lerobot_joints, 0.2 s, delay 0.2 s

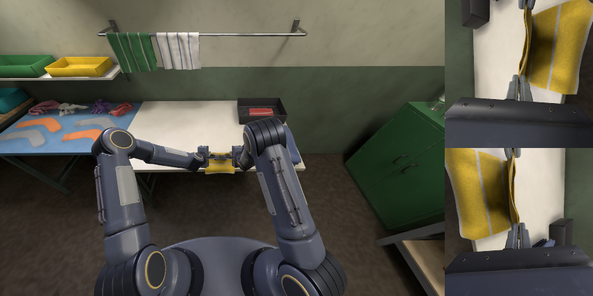R joints -29 67 -29 98 -15 -28 -62, 630 -57 892, 73 24 -63, 65 1 76, 3. L joints 13 64 24 99 25 -34 -144, 629 80 893, 74 -21 -64, -65 -1 -76, 3. Torso joints 592. Base. Head 0 49. Camera 52 0 1603, 66 0 -75, 0 -100 0
{"right_j1.pos": -28.5, "right_j2.pos": 66.9, "right_j3.pos": -29.0, "right_j4.pos": 97.9, "right_j5.pos": -15.2, "right_j6.pos": -28.4, "right_j7.pos": -62.2, "right_grip.pos": 2, "left_j1.pos": 13.4, "left_j2.pos": 64.0, "left_j3.pos": 24.2, "left_j4.pos": 99.3, "left_j5.pos": 25.5, "left_j6.pos": -33.8, "left_j7.pos": -144.3, "left_grip.pos": 2, "t1.pos": 592.0, "forward.pos": 0.0, "left.pos": 0.0, "turn_left.pos": 0.0, "pan.pos": -0.1, "tilt.pos": 48.8}

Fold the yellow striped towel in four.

{"right_j1.pos": -32.0, "right_j2.pos": 75.6, "right_j3.pos": -32.5, "right_j4.pos": 104.6, "right_j5.pos": -4.1, "right_j6.pos": -49.3, "right_j7.pos": -66.8, "right_grip.pos": 3, "left_j1.pos": 20.2, "left_j2.pos": 71.9, "left_j3.pos": 27.1, "left_j4.pos": 105.9, "left_j5.pos": 5.4, "left_j6.pos": -50.7, "left_j7.pos": -137.4, "left_grip.pos": 3, "t1.pos": 592.2, "forward.pos": 0.0, "left.pos": -0.2, "turn_left.pos": 0.0, "pan.pos": 0.1, "tilt.pos": 48.7}
